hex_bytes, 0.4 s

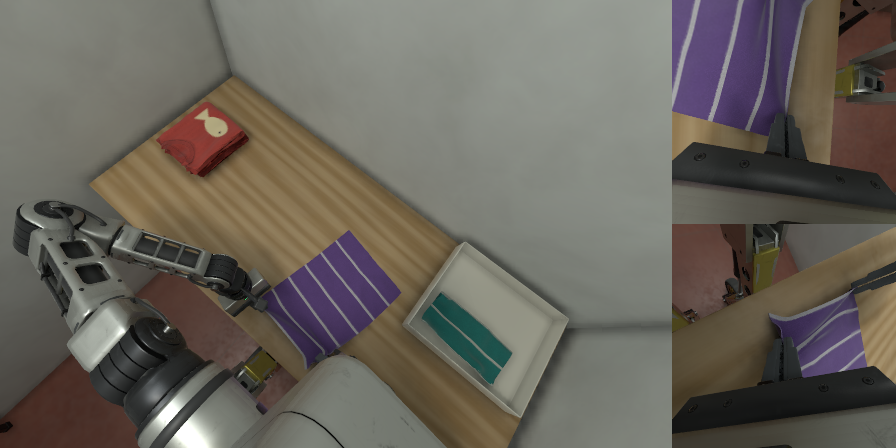R 28 844 -60, -52 80 31, -44 -56 70, 2. L -135 847 72, 30 92 -27, -75 5 -66, 2. Base. Camera 1653, 7 94 35, 100 -8 0

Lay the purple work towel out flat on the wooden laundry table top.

7F57DF8317FE801803F777EF8118318067E6804F7F800800800
